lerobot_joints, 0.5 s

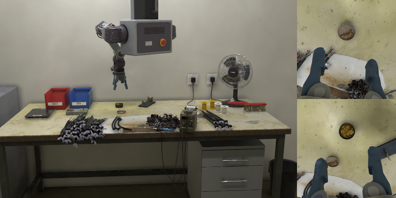R joints 85 -3 57 55 59 -14 -39, 438 -63 190, 0 0 -100, 21 -98 0, 72. L joints 101 -15 38 99 34 -3 -1, 285 16 182, 0 0 -100, -37 -93 0, 72. Torso joints 659. Base. Camera -1667 1295 653, 77 -60 -23, -62 -79 -1
{"right_j1.pos": 84.7, "right_j2.pos": -2.7, "right_j3.pos": 56.6, "right_j4.pos": 54.5, "right_j5.pos": 59.2, "right_j6.pos": -14.0, "right_j7.pos": -39.2, "right_grip.pos": 100, "left_j1.pos": 101.1, "left_j2.pos": -14.9, "left_j3.pos": 38.1, "left_j4.pos": 99.1, "left_j5.pos": 34.5, "left_j6.pos": -3.2, "left_j7.pos": -1.2, "left_grip.pos": 100, "t1.pos": 659.3, "forward.pos": 0.0, "left.pos": 0.0, "turn_left.pos": 0.0}

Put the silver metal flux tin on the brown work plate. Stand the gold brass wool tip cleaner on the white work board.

{"right_j1.pos": 84.5, "right_j2.pos": -2.9, "right_j3.pos": 56.0, "right_j4.pos": 54.3, "right_j5.pos": 58.7, "right_j6.pos": -14.1, "right_j7.pos": -39.0, "right_grip.pos": 100, "left_j1.pos": 100.7, "left_j2.pos": -15.1, "left_j3.pos": 37.6, "left_j4.pos": 98.7, "left_j5.pos": 34.1, "left_j6.pos": -3.1, "left_j7.pos": -1.3, "left_grip.pos": 100, "t1.pos": 613.2, "forward.pos": -0.1, "left.pos": -0.1, "turn_left.pos": 0.0}
